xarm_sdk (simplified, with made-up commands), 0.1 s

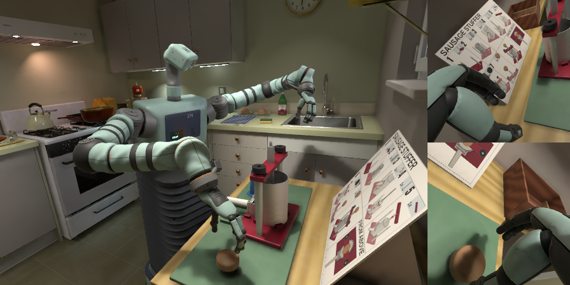R 649 -258 101, -1 0 -100, 100 0 -1, 70, tips 12 -2 104, 17 80 105, 4 80 105. L 508 301 262, -15 -31 -94, -91 42 0, 39, tips 13 -13 104, 18 -65 106, 4 -65 105. Base. Camera 976 -551 448, -74 61 -28, 65 76 -6
right.set_servo_cartesian([649.2, -258.5, 100.7, -179.5, 0.0, 89.8])
right.set_gripper_position(736)
right.move_thumb(12.4, -2.0, 104.2)
right.move_index(17.3, 80.5, 104.8)
right.move_middle(3.7, 80.3, 105.2)
left.set_servo_cartesian([508.5, 300.8, 261.7, 179.9, -19.9, -115.0])
left.set_gripper_position(415)
left.move_thumb(13.0, -13.5, 104.2)
left.move_index(17.7, -65.4, 105.6)
left.move_middle(3.6, -65.5, 105.0)
base.move(0.0, 0.0, 0.0)

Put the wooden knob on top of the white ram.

right.set_servo_cartesian([649.2, -258.7, 97.2, -179.5, 0.0, 89.7])
right.set_gripper_position(735)
right.move_thumb(12.5, -1.9, 104.2)
right.move_index(17.3, 80.7, 104.8)
right.move_middle(3.8, 80.5, 105.2)
left.set_servo_cartesian([508.5, 300.8, 261.6, 179.9, -20.0, -115.0])
left.set_gripper_position(420)
left.move_thumb(13.1, -13.2, 104.2)
left.move_index(17.6, -66.1, 105.5)
left.move_middle(3.6, -66.1, 104.9)
